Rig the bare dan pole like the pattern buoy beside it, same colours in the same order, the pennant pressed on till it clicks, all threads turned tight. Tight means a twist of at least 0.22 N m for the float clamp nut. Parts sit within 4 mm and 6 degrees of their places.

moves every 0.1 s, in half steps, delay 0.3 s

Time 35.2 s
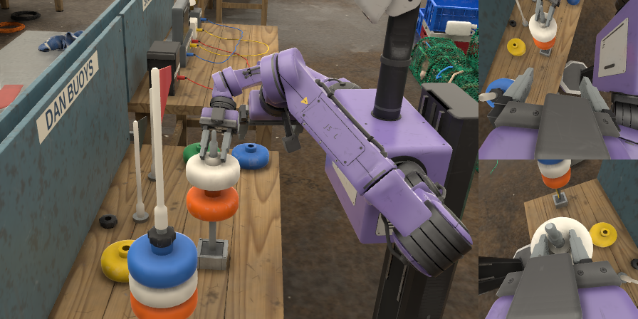C529 R490676562486564424402500518043e546653672 L520621499494578562600500509094e577623419

R502524502
R500514502
R500506500
R500502500
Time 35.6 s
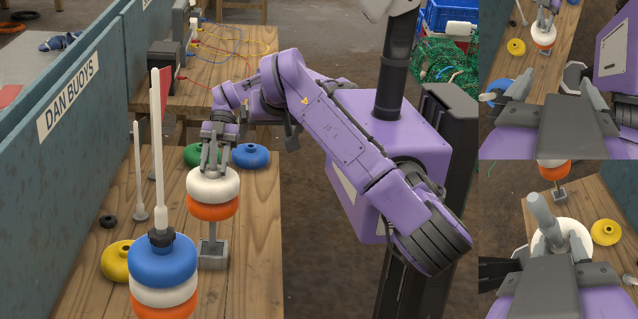C529 R490684562486564424402500518043e546654672 L520621499494578562600500509094e577623419

hold
hold
R500502500500500500540
R500498502500500500540
R502488508500500500534
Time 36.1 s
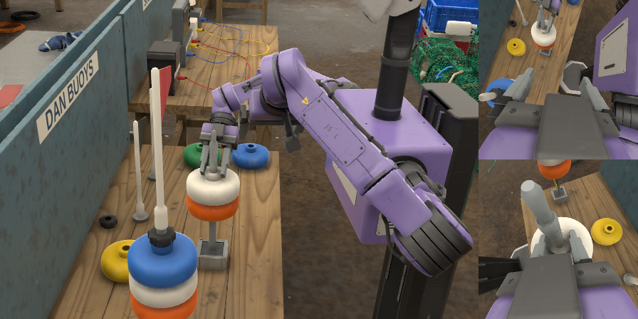C529 R490684562486564424402500518045e546654672 L520621499494578562600500509094e577623419

R504474518
R507452535
R509432553
R512422569502502500500
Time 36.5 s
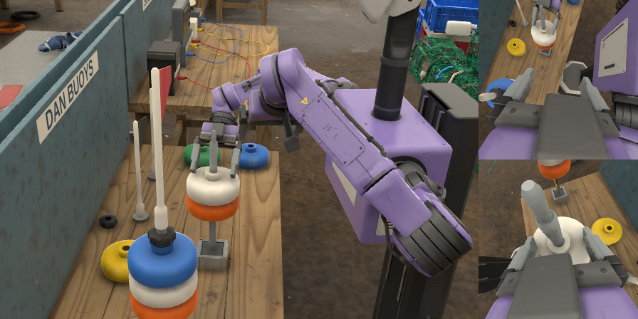C529 R490681564486564424402500518094e547654673 L520621499494578562600500509094e577623419

R514430579504504499500
R514464591509510496500
R514504601515516495500
R514540611521522494500
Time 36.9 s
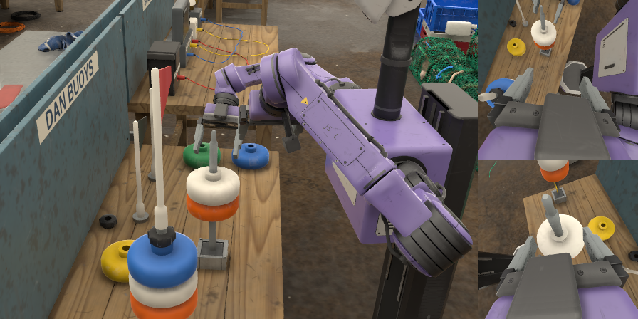C529 R492669576485565425402500520094e556649676 L520621499494578563600500509094e577623419

R515562615525526493500e596480510
R516570619527528491500e593476504
R517574619524530489500
R519572618522530489500
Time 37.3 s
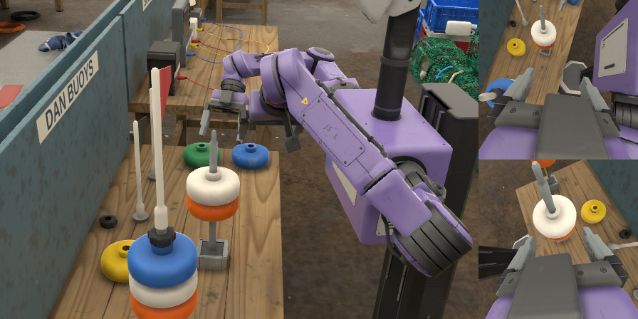C529 R495674593479573435405500531094e572647679 L520621499494578563600500509094e577623419

R522570620518530490500
R524566620515528493500
R526564619511528494500
R527560617507530496500
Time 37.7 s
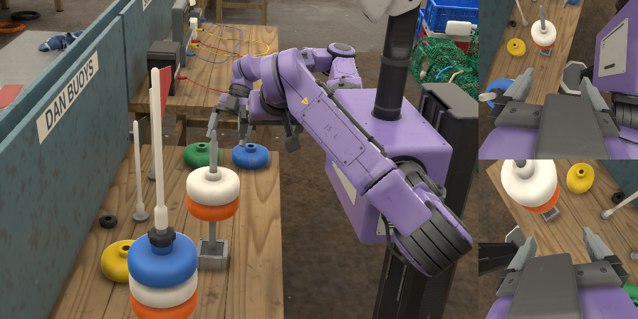C529 R498687614473582449412500548094e588642678 L520621499494578563600500509094e577623419

R530558618504530497500e570480474
R532556618500532500500e570488472
R534554618496532503500e562494471
R534550618495532507500e560508472
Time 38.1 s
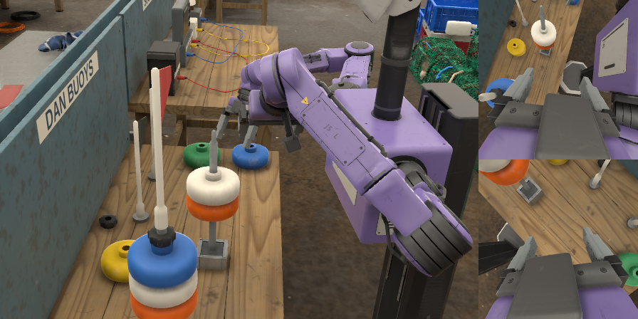C529 R503698635467585458422500563094e602640674 L520621499494578562600500509094e577623419

R536548617494530509500e558516472
R536548617492530510500e550526476
R536548617492532512500e544532477
R536548617492532512500e535536481
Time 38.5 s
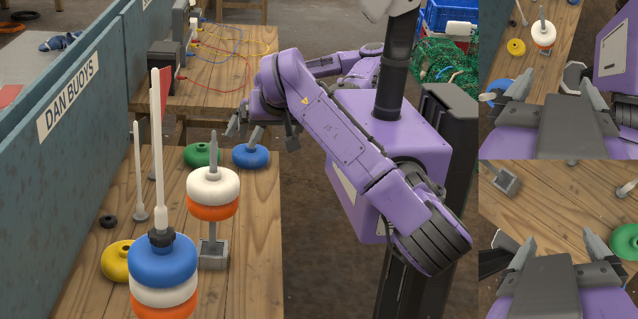C529 R509707655457582463435500576094e613640669 L520621499494578562600500509094e577623419

R538548619494532511500e531542482
R538546619494532511500
R536546619494532513500
R536546617494532513500
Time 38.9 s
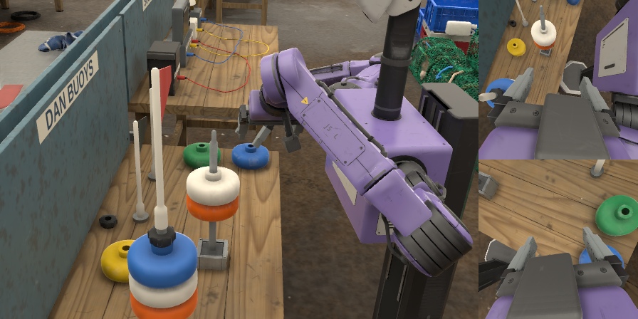C529 R516716679443576469453500588094e620647666 L520621499494578562600500509094e577623418

R535546613496530513500
R532540602498526511500
R527532584498522509500
R518524560499516506500
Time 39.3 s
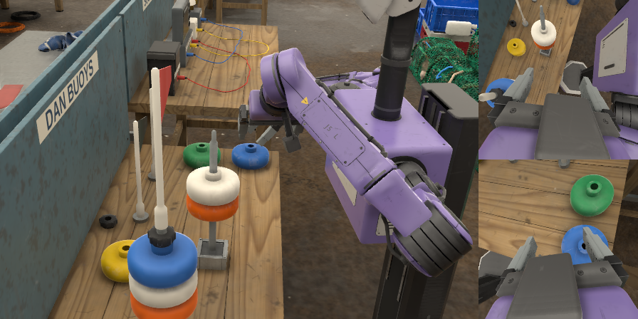C529 R522725699432570478470500595094e623656664 L520621499494578562600500509094e577623419

R512514538499512504500
R506508519
hold
R500500502
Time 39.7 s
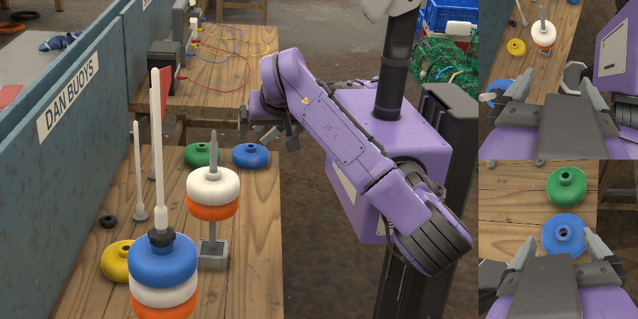C529 R526729710428567484479501598094e622662663 L520621499494578562600500509094e577623419

hold
hold
R491506498500500500472
R481516496
R466528494
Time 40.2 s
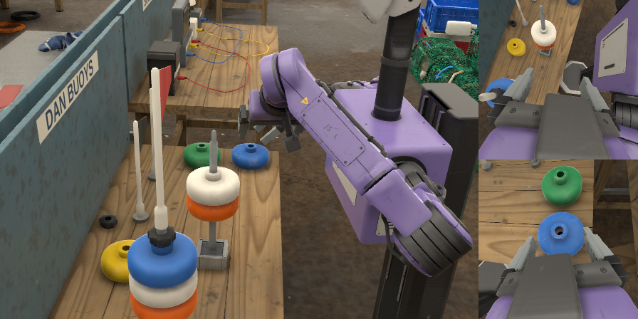C529 R526729710427567485480500598094e622662663 L520621499494578562600500509094e577623419

R458538492
R460540492e472528512
R468538494e475526509
R479530496
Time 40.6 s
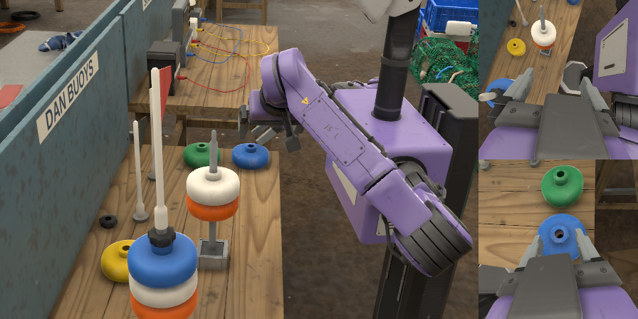C529 R520734709427567485480501598066e618664665 L520621499494578562600500509094e577623419

R487524496502500500500
R493514497
R496506499
hold
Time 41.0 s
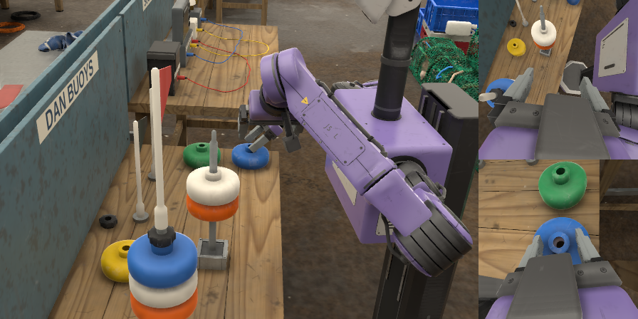C529 R516739708427567485480500598066e614668667 L520621499494578562600500509094e577623419

hold
hold
R500498500500500500460
R500500500500500500460
R500500500500500500460
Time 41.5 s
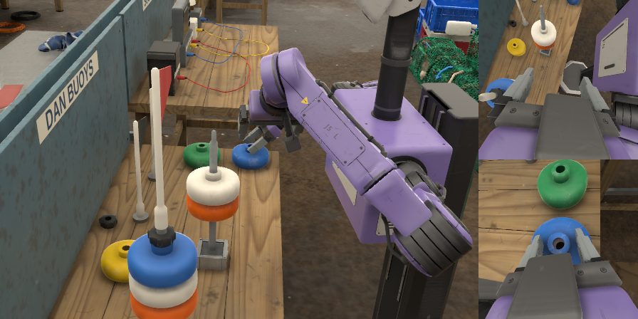C529 R516740708427567485480500598066e614668667 L520621499494578562600500509094e577623419

R500500500500500500490
R500500500500500500490
R500500500500500500490
hold
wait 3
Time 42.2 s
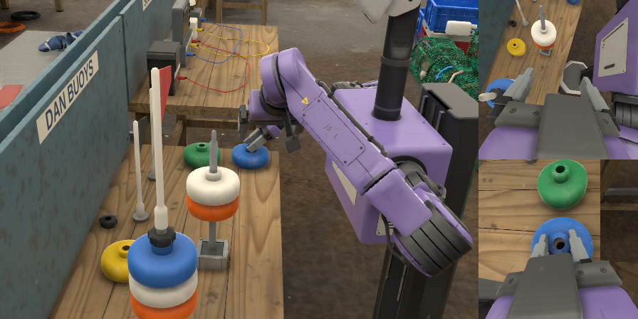C529 R516740708427567485480500598042e614668667 L520621499494578562600500509094e577623419

R502486500
R502470500
R501440496
R498418490500496500500
R482408469500486502500
R461414449500476502500
R438428425500466500500
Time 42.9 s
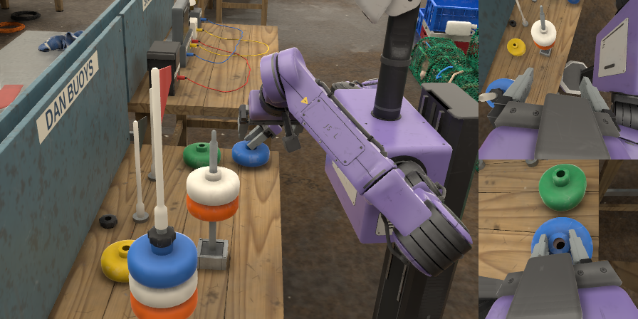C529 R516731708428567485480500598042e616663667 L520621499494578562600500509094e577623419

R426438413500460500500
R420442406498456500500
R420442404498456500500
R420442404500456500500
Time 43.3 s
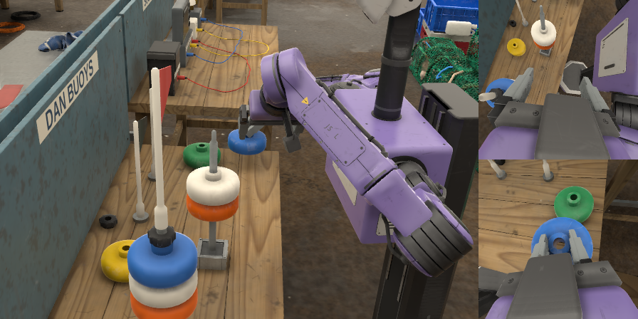C529 R509719699430567475466499594042e614657670 L520621499494578562600500509094e577623419

R420442404500456500500
R420444406500456502500
R422442405498456500500
R428440404500456500500
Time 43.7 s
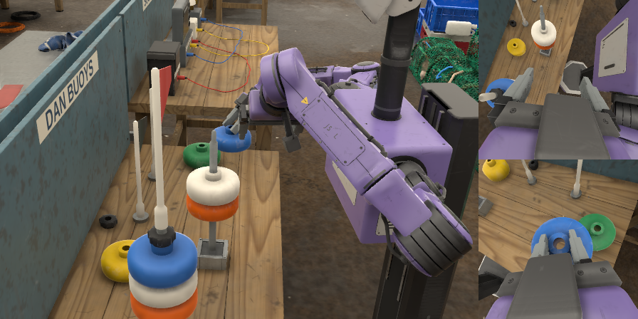C529 R493708680441567455439500579042e602654675 L520621499494578562600500509094e577623419

R434434403500458500500
R444428401500458502500
R455424399498458502500
R470418398498460500500
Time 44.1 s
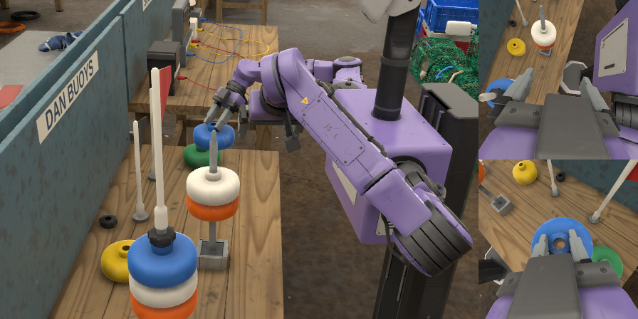C529 R480697663456567441420500560042e586653679 L520621499494578562600500509094e577623419

R484414397500462500500
R499408400500464500500
R511406402500466500500
R524404406498468500500
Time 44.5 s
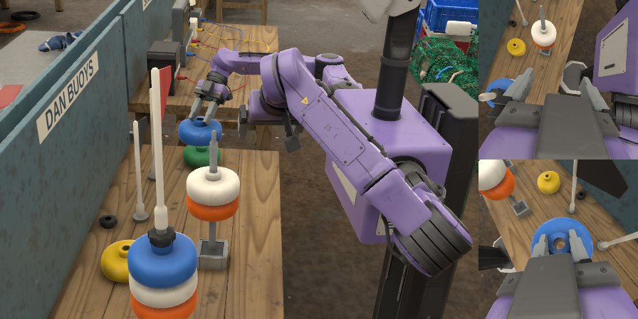C529 R473685648469567432409500542042e573651679 L520621499494578562600500509094e577623419

R533406408500470500500
R539406409500472500500
R541406410500474500500
R543404410498474500500
